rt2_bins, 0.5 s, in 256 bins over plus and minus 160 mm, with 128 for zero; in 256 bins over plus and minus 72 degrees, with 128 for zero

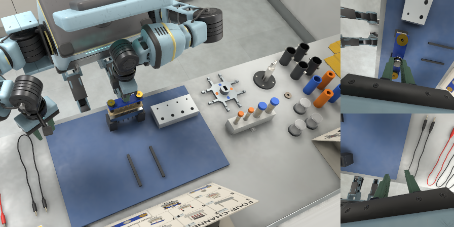R 401 -308 182, 0 -1 -100, 33 -94 1, 38. L 389 -26 187, -2 0 -100, 99 -10 -2, 18. Base. Camera 943 -278 1066, -41 34 -85, 50 86 11

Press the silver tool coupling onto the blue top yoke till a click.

0 128 128 128 128 128 128 167 128 128 126 128 128 128 120 128 128 128
